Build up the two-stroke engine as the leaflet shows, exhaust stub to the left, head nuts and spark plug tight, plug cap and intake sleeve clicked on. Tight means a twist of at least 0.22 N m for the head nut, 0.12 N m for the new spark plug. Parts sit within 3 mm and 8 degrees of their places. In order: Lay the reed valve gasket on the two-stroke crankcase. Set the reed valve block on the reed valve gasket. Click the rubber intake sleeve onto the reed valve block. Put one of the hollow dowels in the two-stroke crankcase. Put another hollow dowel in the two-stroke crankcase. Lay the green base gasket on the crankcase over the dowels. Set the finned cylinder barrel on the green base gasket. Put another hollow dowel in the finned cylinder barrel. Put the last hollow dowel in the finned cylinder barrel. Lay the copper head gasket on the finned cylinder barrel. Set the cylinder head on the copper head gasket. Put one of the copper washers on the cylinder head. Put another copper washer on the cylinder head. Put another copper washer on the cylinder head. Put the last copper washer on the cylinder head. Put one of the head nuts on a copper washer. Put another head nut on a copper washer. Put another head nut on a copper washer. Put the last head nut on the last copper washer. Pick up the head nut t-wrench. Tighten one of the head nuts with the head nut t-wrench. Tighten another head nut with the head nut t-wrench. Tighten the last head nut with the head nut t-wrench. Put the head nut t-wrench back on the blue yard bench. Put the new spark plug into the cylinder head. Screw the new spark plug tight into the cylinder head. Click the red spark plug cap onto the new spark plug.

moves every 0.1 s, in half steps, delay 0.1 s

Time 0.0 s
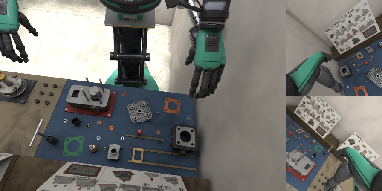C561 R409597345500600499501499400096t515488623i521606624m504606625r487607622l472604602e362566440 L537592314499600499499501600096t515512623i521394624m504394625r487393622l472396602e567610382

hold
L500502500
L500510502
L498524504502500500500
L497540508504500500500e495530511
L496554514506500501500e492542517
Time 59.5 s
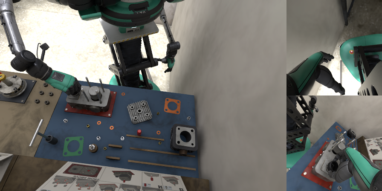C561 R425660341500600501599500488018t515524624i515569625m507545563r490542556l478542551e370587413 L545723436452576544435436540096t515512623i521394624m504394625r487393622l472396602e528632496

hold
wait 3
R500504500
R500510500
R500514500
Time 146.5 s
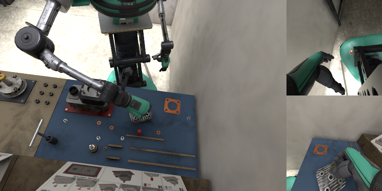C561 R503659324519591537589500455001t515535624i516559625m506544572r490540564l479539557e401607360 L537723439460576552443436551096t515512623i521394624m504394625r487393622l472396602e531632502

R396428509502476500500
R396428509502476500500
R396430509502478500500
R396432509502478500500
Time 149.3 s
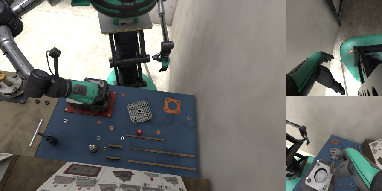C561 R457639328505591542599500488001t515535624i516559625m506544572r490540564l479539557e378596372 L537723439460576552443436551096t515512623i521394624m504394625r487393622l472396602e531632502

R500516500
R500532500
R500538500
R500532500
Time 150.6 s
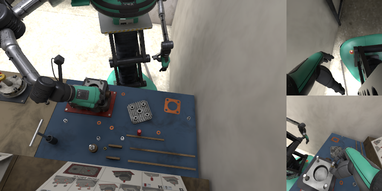C561 R457646328505591542599500488003t515534625i516560625m506544572r490540564l479539557e378599373 L537723439460576552443436551096t515512623i521394624m504394625r487393622l472396602e531632502

Rt500497500i499503500
Rt500495500i499504500m500500501r500500501l500500501
Rm500500502r500500502
Ri500503500l500500502
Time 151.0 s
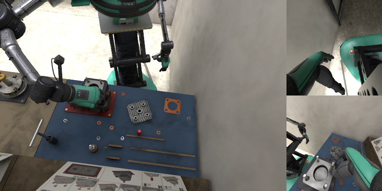C561 R457646328505591542599500488009t515529625i515563625m506544573r490540564l478539558e378599373 L537723439460576552443436551096t515512623i521394624m504394625r487393622l472396602e531632502

hold
Rr500500501
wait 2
R500482500
R500464500
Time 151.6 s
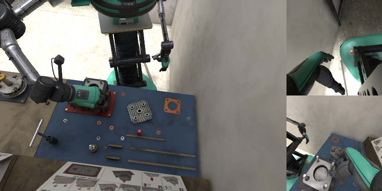C561 R457645328505591542599500488011t515529624i515565625m506544574r490540566l478539559e378598373 L537723439460576552443436551096t515512623i521394624m504394625r487393622l472396602e531632502

R500450502498502500500
R500446502
R500452498496504501500
R501468494494506501500
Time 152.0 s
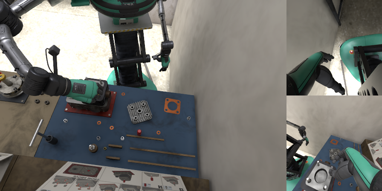C561 R457635328505591540599500487011t515529624i515565625m506544574r490540566l478539559e377595373 L537723439460576552443436551096t515512623i521394624m504394625r487393622l472396602e531632502

R502488482492510501500
R504508468492512503500e502494496
R508530449489516505500e514500486
R512548433485520506500
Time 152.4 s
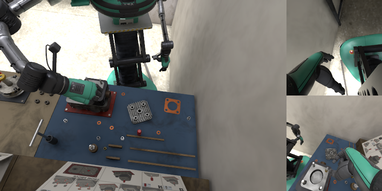C561 R458636321507594534597501478011t515529624i515565625m506544574r490540566l478539559e378594372 L537723439460576552443436551096t515512623i521394624m504394625r487393622l472396602e531632502

R516562417481524508500
R516570405479526509500
R516572401477528509500
R518574402475528509500
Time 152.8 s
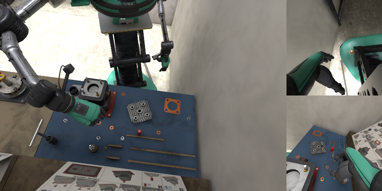C561 R461650302506598519592503460011t515529624i515565625m506544574r490540566l478539559e385599366 L537723439460576552443436551096t515512623i521394624m504394625r487393622l472396602e531632502

R518572404477528509500e546516473
R515568411477526509500
R513562429481522508500
R510560451485516504500
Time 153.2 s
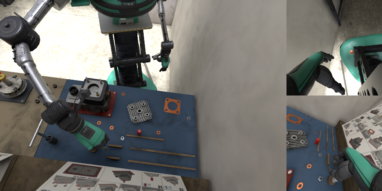C561 R464664283502600505583501444011t515529624i515565625m506544574r490540566l478539559e396603361 L537723439460576552443436551096t515512623i521394624m504394625r487393622l472396602e531632502

R505550474490510503500
R501538492494506503500
R500520500
hold
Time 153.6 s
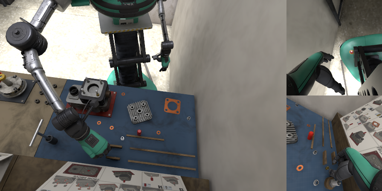C561 R465672279500600500580500440011t515529624i515565625m506544574r490540566l478539559e399606360 L537723439460576552443436551096t515512623i521394624m504394625r487393622l472396602e531632502

R500500500
hold
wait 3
R500512500
R500526498
